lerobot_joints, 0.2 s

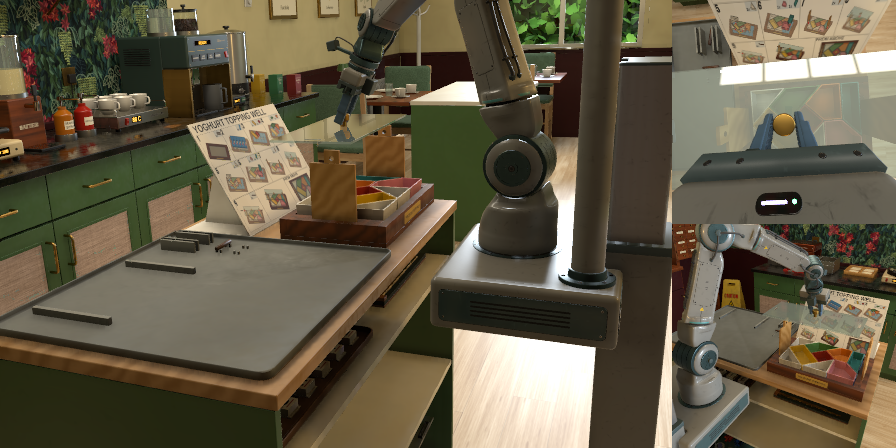R joints 5 12 -34 106 29 48 -55, 512 -242 267, 41 1 -91, 2 -100 0, 29. Torso joints 537. Base. Camera -136 1302 493, 38 -88 -28, -92 -39 -4
{"j1.pos": 4.6, "j2.pos": 12.3, "j3.pos": -33.9, "j4.pos": 106.1, "j5.pos": 29.4, "j6.pos": 47.8, "j7.pos": -55.2, "grip.pos": 27, "t1.pos": 536.7, "forward.pos": 0.0, "left.pos": 0.0, "turn_left.pos": 0.0}

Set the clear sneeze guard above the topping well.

{"j1.pos": 10.3, "j2.pos": 14.1, "j3.pos": -34.5, "j4.pos": 103.9, "j5.pos": 32.0, "j6.pos": 50.4, "j7.pos": -61.4, "grip.pos": 15, "t1.pos": 536.8, "forward.pos": 0.0, "left.pos": 0.0, "turn_left.pos": 0.0}
